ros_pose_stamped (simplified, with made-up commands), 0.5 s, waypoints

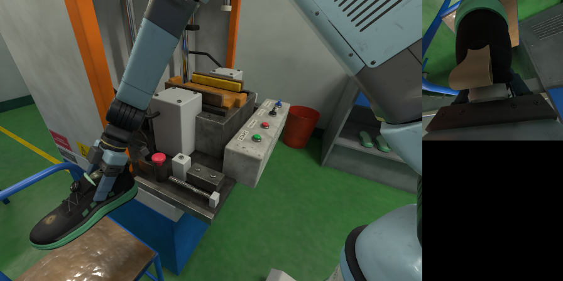R 792 215 769, 4 58 -82, -100 7 0, 62. Camera 346 310 1173, 50 -67 -55, -78 -62 5
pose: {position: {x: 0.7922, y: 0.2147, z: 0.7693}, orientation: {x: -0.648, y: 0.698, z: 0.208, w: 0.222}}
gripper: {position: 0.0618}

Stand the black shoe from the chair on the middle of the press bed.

pose: {position: {x: 0.7760, y: 0.0859, z: 0.9186}, orientation: {x: -0.550, y: 0.777, z: 0.178, w: 0.251}}
gripper: {position: 0.0518}
